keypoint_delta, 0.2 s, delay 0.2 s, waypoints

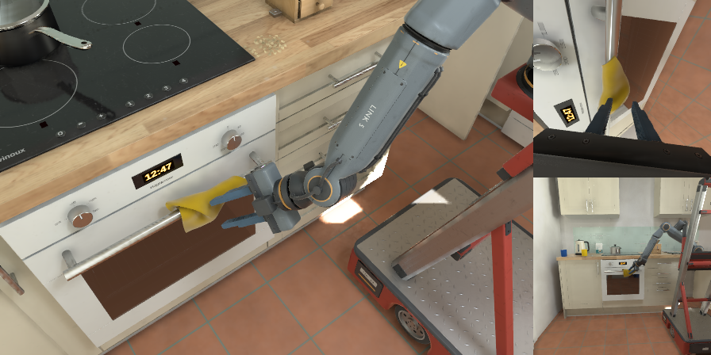R -99 797 558, -76 62 20, 42 70 -57, 45. Camera 1515, -1 77 63, 100 1 0

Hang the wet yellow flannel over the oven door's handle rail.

R513502490498495504501502499
